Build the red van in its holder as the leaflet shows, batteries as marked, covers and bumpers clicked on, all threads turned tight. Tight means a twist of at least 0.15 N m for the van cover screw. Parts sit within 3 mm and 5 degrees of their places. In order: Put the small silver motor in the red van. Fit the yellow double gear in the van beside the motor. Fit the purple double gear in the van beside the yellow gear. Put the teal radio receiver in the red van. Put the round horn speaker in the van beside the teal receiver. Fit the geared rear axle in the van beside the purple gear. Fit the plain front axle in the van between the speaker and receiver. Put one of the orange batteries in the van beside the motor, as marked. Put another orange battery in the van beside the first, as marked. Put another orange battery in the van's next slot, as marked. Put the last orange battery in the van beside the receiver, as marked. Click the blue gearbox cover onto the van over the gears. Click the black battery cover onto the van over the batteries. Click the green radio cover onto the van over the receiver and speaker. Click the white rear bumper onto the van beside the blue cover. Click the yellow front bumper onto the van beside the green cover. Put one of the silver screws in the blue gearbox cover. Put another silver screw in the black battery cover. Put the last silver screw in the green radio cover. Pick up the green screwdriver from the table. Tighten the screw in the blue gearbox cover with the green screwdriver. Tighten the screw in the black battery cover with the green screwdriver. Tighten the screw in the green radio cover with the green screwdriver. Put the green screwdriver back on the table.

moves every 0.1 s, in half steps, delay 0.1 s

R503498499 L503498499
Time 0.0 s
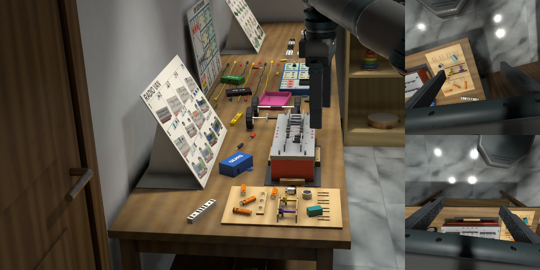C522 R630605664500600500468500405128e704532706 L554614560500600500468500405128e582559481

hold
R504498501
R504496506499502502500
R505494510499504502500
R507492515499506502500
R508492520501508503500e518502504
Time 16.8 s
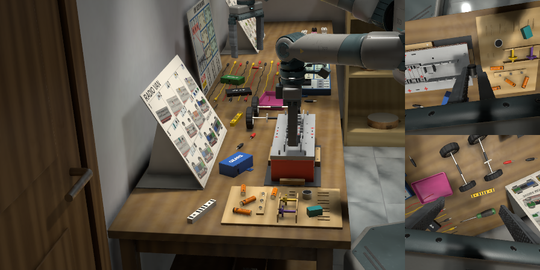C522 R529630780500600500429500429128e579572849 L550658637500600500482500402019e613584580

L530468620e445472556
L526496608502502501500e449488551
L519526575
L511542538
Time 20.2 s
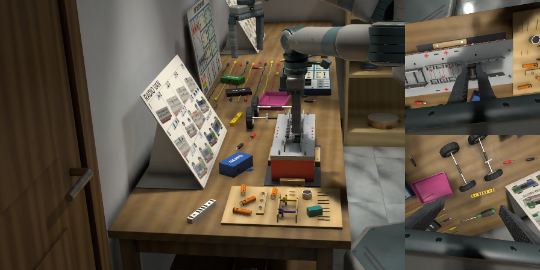C522 R529630780500600500429500429128e579571849 L556661663500600499482499402019e601583592

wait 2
L503500499
L503504499502500501500
L503508499
L503510499
L503510499
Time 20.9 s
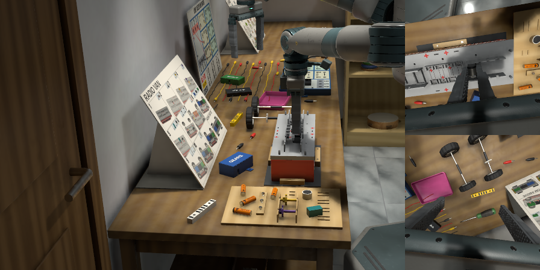C522 R529630780500600500429500429128e579571849 L556662663500600500482500402019e601583591

L503498499
hold
hold
hold
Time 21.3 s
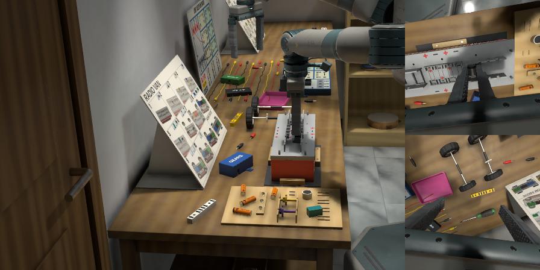C522 R529630780500600500429500429128e579571850 L556663663500600500482500402019e601584591

hold
hold
L502494501
L502490501
hold
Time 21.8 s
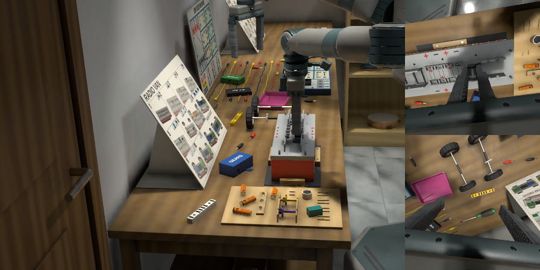C522 R529630780500600500429500429128e579571850 L556662663500600500482500402019e601583591

L503492499
hold
hold
hold
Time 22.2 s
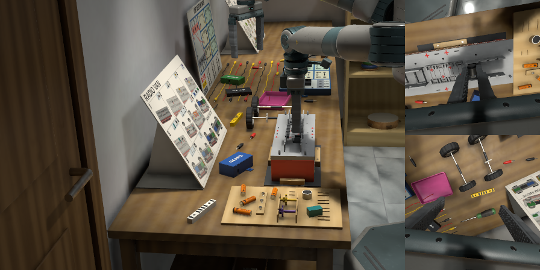C522 R529630780500600500429500429128e579571849 L556661663500600500482500402019e601583591

hold
L502502501
L502506501
L502508501
L502510501
L502510501
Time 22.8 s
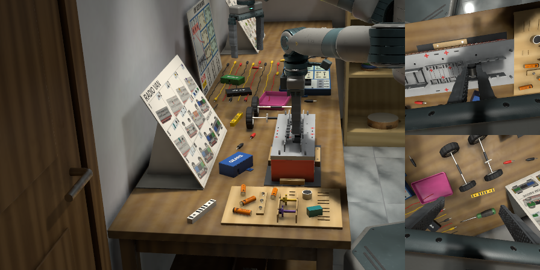C522 R529630780500600500429500429128e579571849 L556662663500600500482500402019e601583591

L503512499
L503512499
L503512499
L503512499
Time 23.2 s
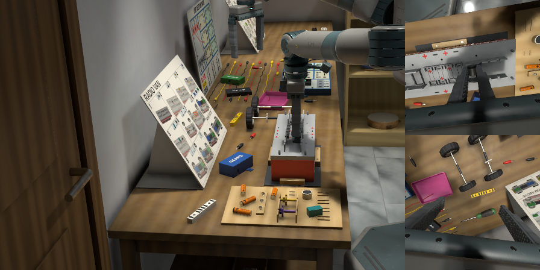C522 R529630780500600500429500429128e579571850 L556664663500600500482500402019e600585591

L503510499
L503506499
L503498499
hold
hold
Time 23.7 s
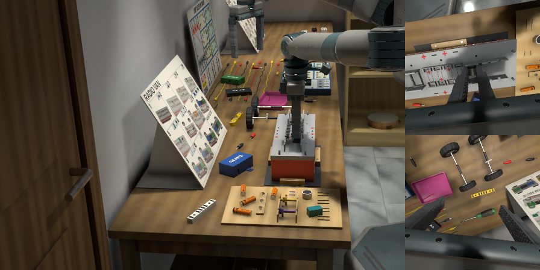C522 R530630780500600500429500429128e579571850 L556665663500600500482500402019e600586591

hold
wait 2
L503498499500500500510
L503498499498500499507
hold
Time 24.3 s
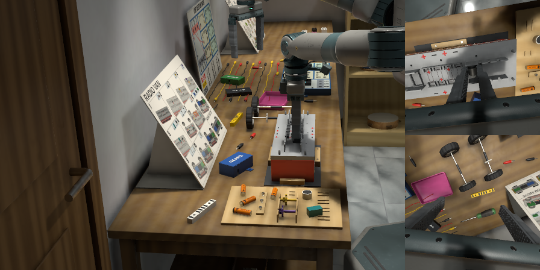C522 R529630780500600500429500429128e579571849 L556665663500600500482500402021e600586591

L502498501
hold
L503484499
L501462496500502500500
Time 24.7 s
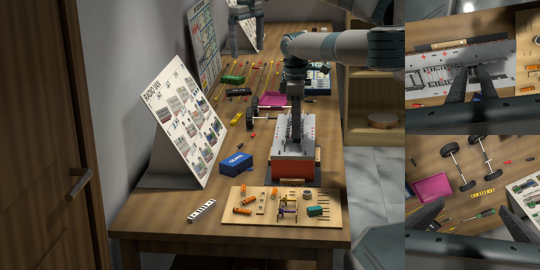C522 R529630780500600500429500429128e579571849 L556665663500600499482499402026e600585592

L496446471502520501500
L486442435502546501500
L479454402500570500500
L474472381500584500495
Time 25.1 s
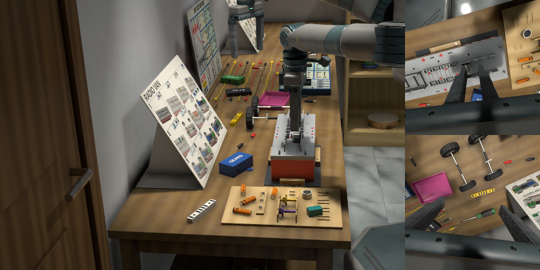C522 R529630780500600500429500429128e579571850 L554657657500600500466500406026e603583589

L472488374500592500500e551512455
L471500370500594500497
L473506371499594502500
L473514371499594502500
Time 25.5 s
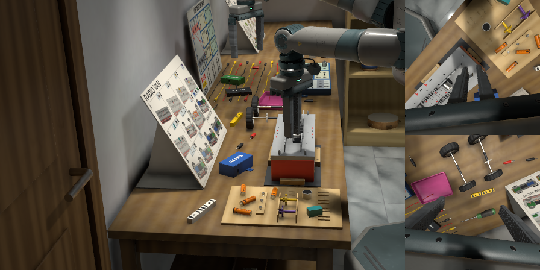C522 R529630780500600500429500429128e579572849 L549655635501600501423501436019e612584581

L473522373499592502500
L472528374497592501500e524522481
L474542386497586501500
L476554397497576503500
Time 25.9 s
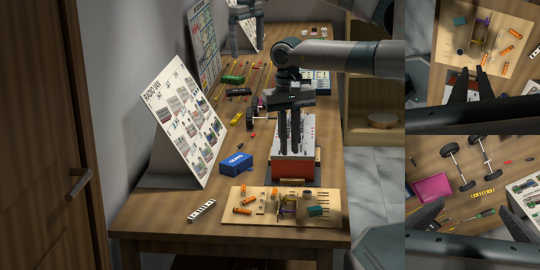C522 R530630780500600500429500429128e579572850 L543659613501600501401501486019e619589575

L484562428499554502500
L492560459499530502500
L499542487
L501522498
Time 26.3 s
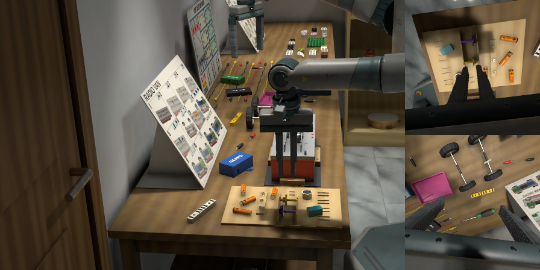C522 R529630780500600500429500429128e579572849 L541668602501600501401501515019e621595573

hold
hold
hold
L499514502
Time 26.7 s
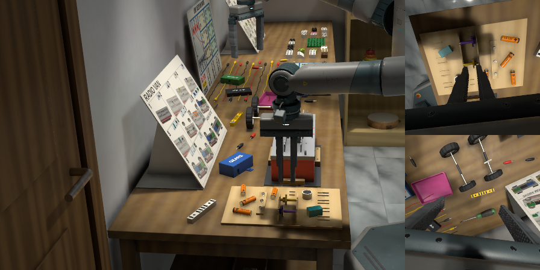C522 R530630780500600500429500429128e579572849 L540671602500600500401500517019e621596573

L497530501499502502500
L497546501
L497552501497504501500e486518508
L499548502
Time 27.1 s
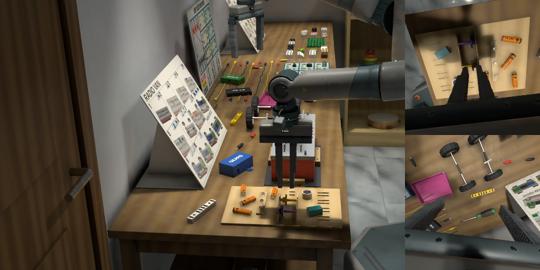C522 R529630780500600500429500429128e579572849 L540677602500600500402500517019e620598573

L501536503
L502520501500500500500
hold
L503500499
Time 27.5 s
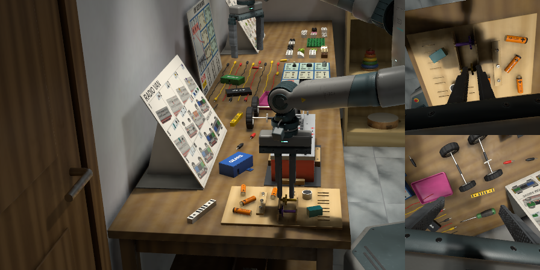C522 R529630780500600500429500429128e579571849 L540683602500600499402500518019e619600574

hold
L502498501500500500481
hold
hold
hold
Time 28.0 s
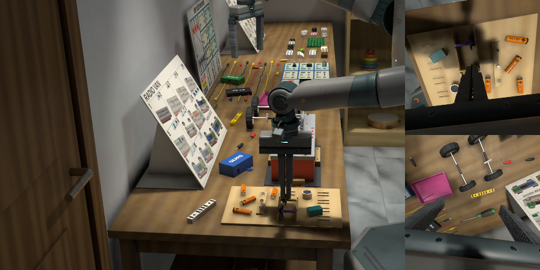C522 R530630780500600500429500429128e579571849 L540683602500600499402500518003e619600574

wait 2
L503476503
L503452510
L507424533
L514414559
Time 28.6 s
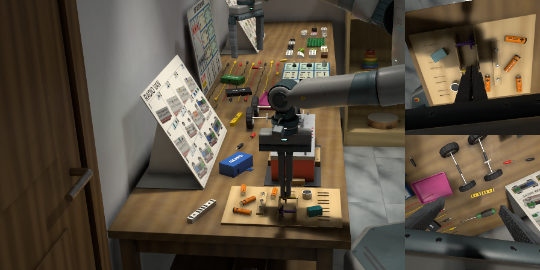C522 R529630780500600500429500429128e579571849 L540680602500600499402500518003e619599574

L519412586e482458515
L523420600e476460519
L523428611e473462522
L525434616e464466529
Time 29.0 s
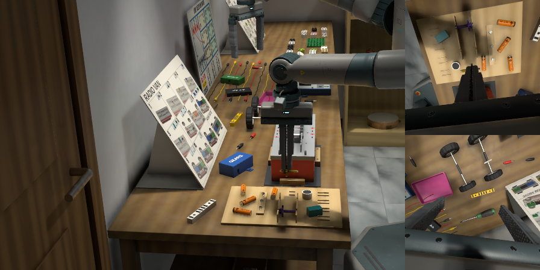C522 R530630780500600500429500429128e579572849 L542666614499600499402499518003e618593575

L526442619e460470532
L528446621e456466539
L527454623503500499500
L527464623
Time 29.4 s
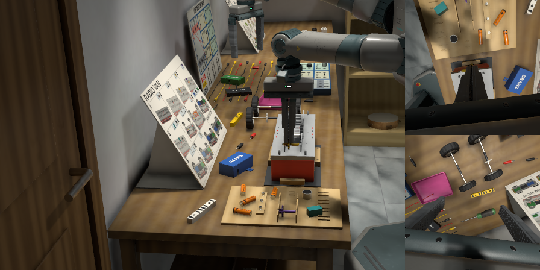C522 R529630780500600500429500429128e579571849 L546657632499600499402500518003e612586580

L525490616
L523514600
L516536566
L508544531
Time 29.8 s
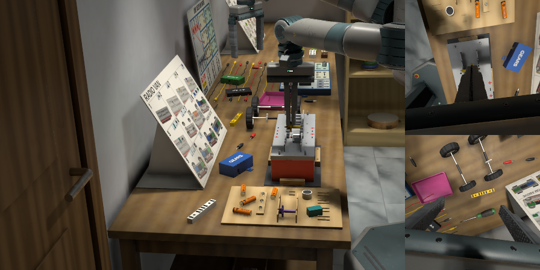C522 R530630780500600500429500429128e579572849 L551653655500600499402500518003e604584588

L504534508
hold
hold
hold
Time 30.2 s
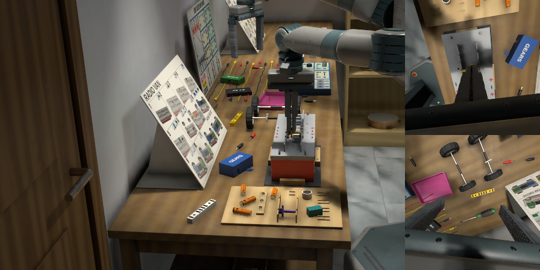C522 R529630780500600500429500429128e579572849 L552659659500600500402500518003e602587590

hold
L501502498e500496500
L501504496
L501508496
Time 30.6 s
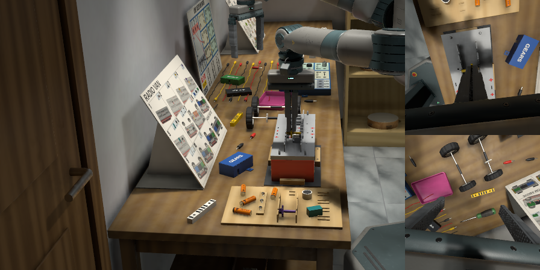C522 R529630780500600500429500429128e579572849 L552659659500600500402500518003e602587590

L503508499
L503510499
L502510501
L503510499
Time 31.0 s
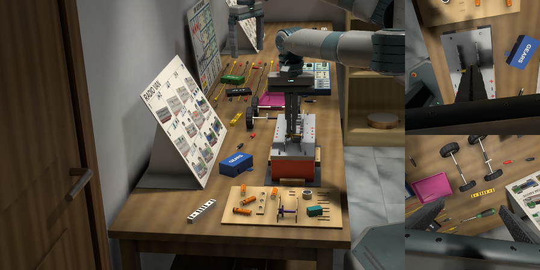C522 R529630780500600500429500429128e579571850 L552661658500600500402500518003e602587590

L502510501
L503510499
L503510499
hold
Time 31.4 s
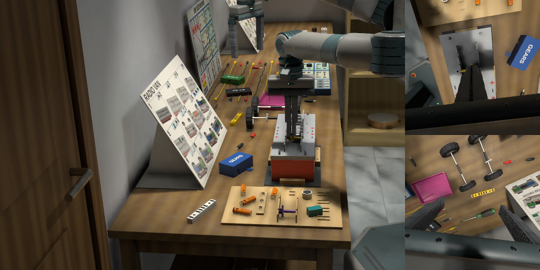C522 R529630780500600500429500429128e579571850 L552663658500600500402500518003e601588590

hold
hold
L501502498500500500510
hold
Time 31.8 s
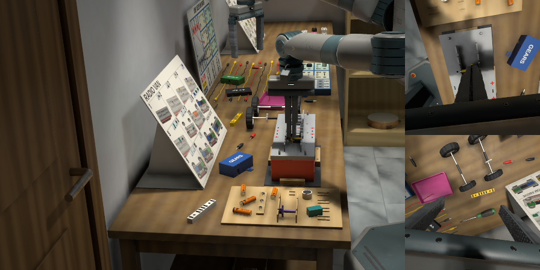C522 R530630780500600500429500429128e579571850 L552663658500600500402500518003e601589589

hold
L502498501
L501486498
L501466492
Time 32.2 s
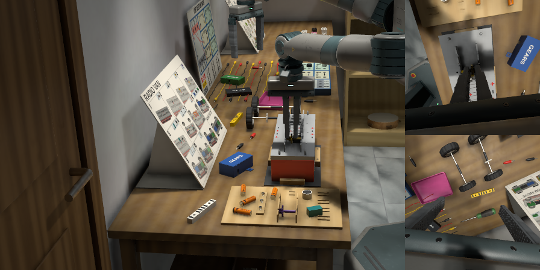C522 R529630780500600500429500429128e579571849 L551664658500600500402500518013e601589589

L497452469
L490452434
L483462402
L479474383e547496460
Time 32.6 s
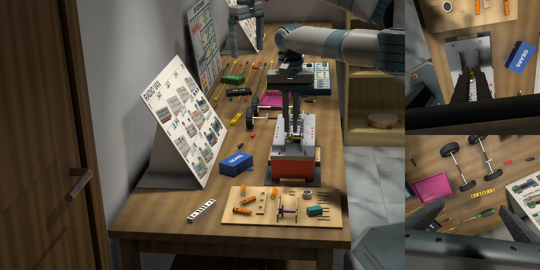C522 R529630780500600500429500429128e579571850 L550657652500600500402500518013e604586587

L478486376500498500503e546502462
L476496374e546506464
L476502374497498501503e539510470
L476506374e533514474
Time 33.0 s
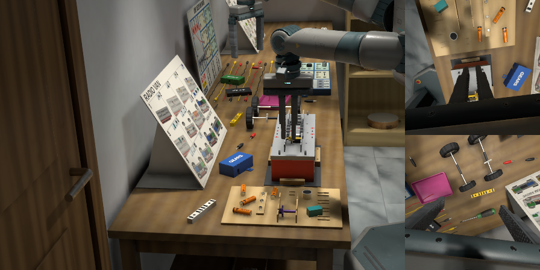C522 R530630780500600500429500429128e579572850 L546654633500600501402500518016e613586580

L478510375e530516477
L478516375e524518481
L476522376e518514487
L475526378
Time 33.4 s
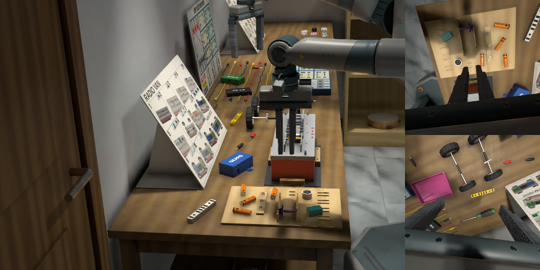C522 R530630780500600500429500429128e579571850 L541657609500600500402500517017e619589575

L479536385
L481548395499498502500
L486558422
L491558454
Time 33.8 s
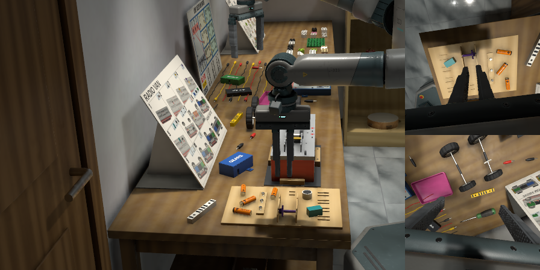C522 R529630780500600500429500429128e579572850 L537664589500600501401500517017e621592573

L497544484
L501524498
hold
hold
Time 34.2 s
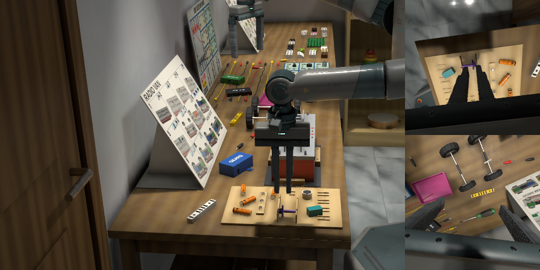C522 R529630780500600500429500429128e579572850 L536671586500600500401500517017e621597573

hold
hold
L501514503500502500500
L501530503
L499548504
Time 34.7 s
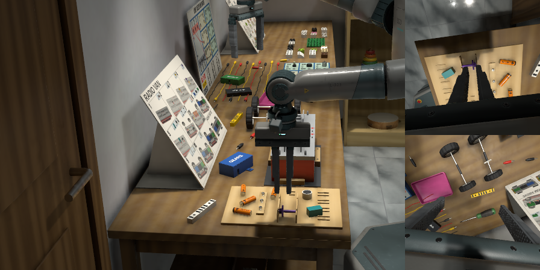C522 R530630780500600500429500429128e579571849 L536672586500600500401500517017e621597573

L499554502498502499500e486522510
L501548503e488516510
L502536501
L502518501500500500500
